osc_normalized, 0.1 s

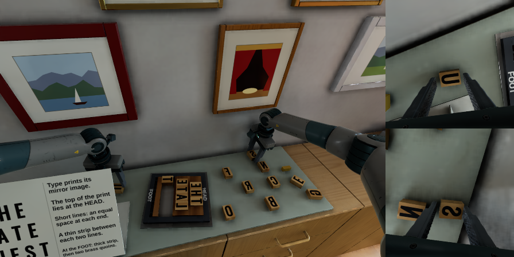R 736 -459 33, 14 1 -99, 98 10 14, 58. L 678 207 60, 7 -1 -100, -22 -98 0, 62. Base. Camera 166 -19 718, 77 -16 -62, -20 -98 0

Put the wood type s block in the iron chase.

[-0.025, -0.002, 0.008, 0.003, 0.038, 0.000, 0.10, 0.000, 0.000, 0.000, 0.000, 0.000, 0.000, 0.03, 0.000, 0.000, 0.000]
